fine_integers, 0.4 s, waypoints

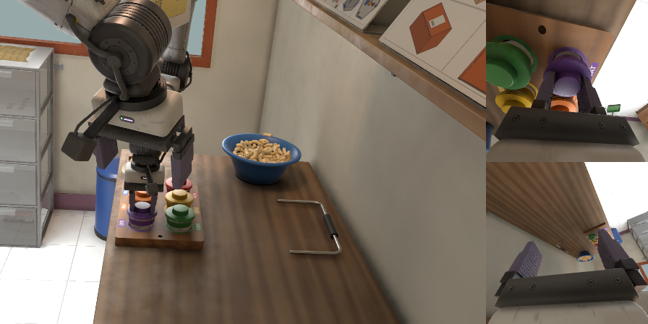R 255 -506 472, 2 31 -95, -100 7 0, 94. L 32 75 82, 0 0 -100, -93 -36 0, 39. Base. Camera 503 -1142 775, -17 91 -39, 96 24 13
25499,-50644,47205,-19737,21198,3174,9400,3217,7510,8193,-25924,17737,-35,3937,0,0,0

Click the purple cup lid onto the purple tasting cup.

25504,-50659,47233,-19710,21359,3041,9400,3235,7459,6534,-25942,17789,23,3806,-2,1,-3
